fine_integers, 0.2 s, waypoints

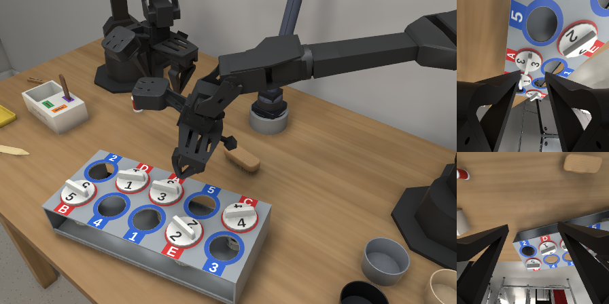R 267 -85 212, 3 -5 -100, -1 100 -5, 66. L 380 66 168, 19 -36 -91, 86 51 -3, 32. Camera 707 420 623, -59 -46 -66, -62 79 0
26661,-8500,21183,-150,31118,-791,6600,38007,6620,16774,13625,24184,-3210,3235

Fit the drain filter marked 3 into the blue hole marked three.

26668,-8496,21179,-146,31115,-777,6600,38244,4096,15439,14805,23086,-3584,3235
